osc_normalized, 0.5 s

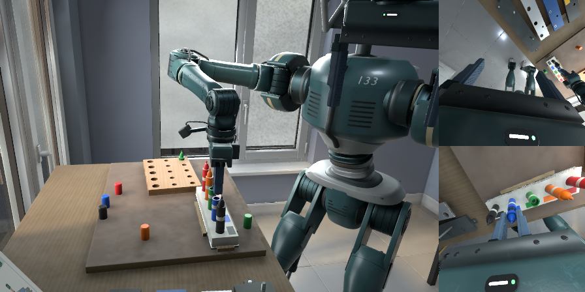R 413 -139 141, 1 0 -100, -65 -76 0, 19. L 508 226 424, 0 0 -100, 0 -100 0, 110. Base. Camera 950 371 509, -68 -65 -34, -70 71 4

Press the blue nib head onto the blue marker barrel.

[0.006, -0.001, -0.178, 0.000, 0.000, 0.000, 0.77, 0.000, 0.000, 0.000, 0.000, 0.000, 0.000, -1.00, 0.000, 0.000, 0.000]
